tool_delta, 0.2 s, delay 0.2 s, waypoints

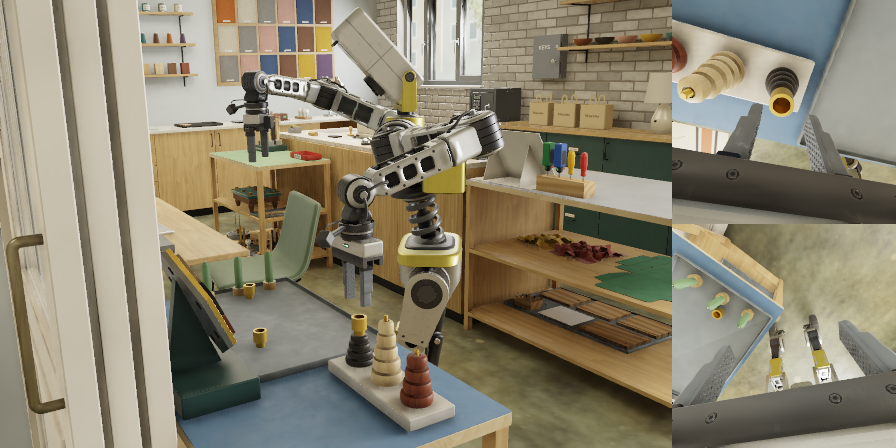R -230 235 1892, 0 100 0, 19 0 98, 110. L 31 433 1216, 0 100 0, -53 0 85, 45. Base. Camera 1417, -1 23 97, 100 3 0

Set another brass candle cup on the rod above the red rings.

R500500500 L505524454500500499500 B500500500
